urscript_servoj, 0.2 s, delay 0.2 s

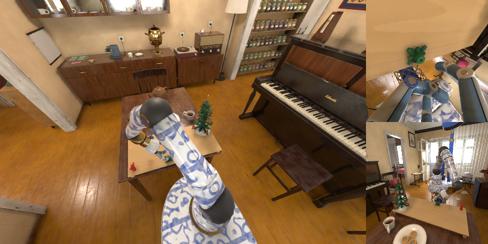R joints -26 45 9 101 -26 75 166, 389 112 96, -29 -58 -76, -33 -68 65, 38, tips 0 28 102, 23 14 147, -23 13 147. Torso joints 514. Base. Head -18 47. Camera 16 127 778, 65 -21 -73, -31 -95 0
servoj([-0.4491, 0.7774, 0.1618, 1.7564, -0.4526, 1.3028, 2.9028])
rq_move(187)
set_thumb([0.000, 0.028, 0.102])
set_index([0.023, 0.014, 0.147])
set_middle([-0.023, 0.013, 0.147])
set_torso([0.514])
set_base([0.000, 0.000, 0.0000])
set_head([-0.3132, 0.8199])

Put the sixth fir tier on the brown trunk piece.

servoj([-0.4679, 0.7909, 0.1334, 1.7328, -0.4393, 1.2960, 2.8816])
set_thumb([0.000, 0.029, 0.103])
